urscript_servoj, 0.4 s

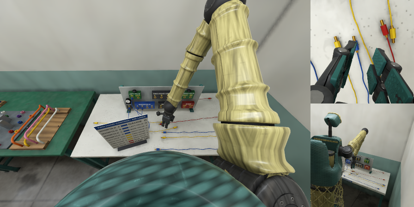R joints 124 17 8 131 57 16 -111, 513 -224 131, 4 4 -100, 72 -69 0, 30. Torso joints 828. Base. Head -16 49. Camera 125 -23 873, 63 -18 -75, -28 -96 0
servoj([2.1634, 0.2908, 0.1387, 2.2833, 0.9864, 0.2801, -1.9453])
rq_move(187)
set_torso([0.828])
set_base([0.000, 0.000, 0.0000])
set_head([-0.2834, 0.8532])

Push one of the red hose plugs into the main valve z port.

servoj([2.1356, 0.1896, 0.0564, 2.1895, 0.8859, 0.1223, -2.1227])
set_base([0.000, 0.000, -0.0005])
